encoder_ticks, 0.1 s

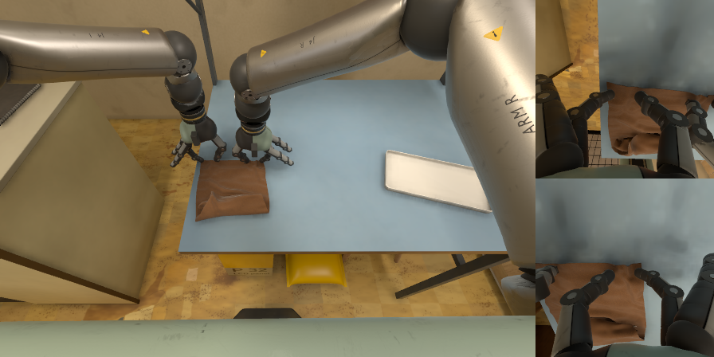R joints 110 -3 -129 83 -50 17 -94, 579 34 26, 13 3 -99, 5 -100 -2, 28, tips 0 -24 145, 23 102 129, 0 22 147, -23 103 129. L joints 103 25 -120 84 -67 18 -119, 585 170 26, -6 -3 -100, 4 -100 3, 28, tips 0 24 145, 23 -100 132, 0 -22 146, -23 -97 134. Torso joints 679. Base. Camera 129 0 574, 57 -1 -82, -1 -100 0
3303,2011,578,2995,1484,2240,976,28,0,-24,145,23,102,129,0,22,147,-23,103,129,3224,2330,684,2998,1285,2254,693,28,0,24,145,23,-100,132,0,-22,146,-23,-97,134,679,0,0,2048

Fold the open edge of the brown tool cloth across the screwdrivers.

3288,2013,586,2989,1475,2227,968,28,0,-24,145,23,102,130,0,22,147,-23,103,129,3215,2328,682,2993,1291,2250,690,28,0,23,145,23,-103,128,0,-22,147,-23,-101,131,679,0,0,2048
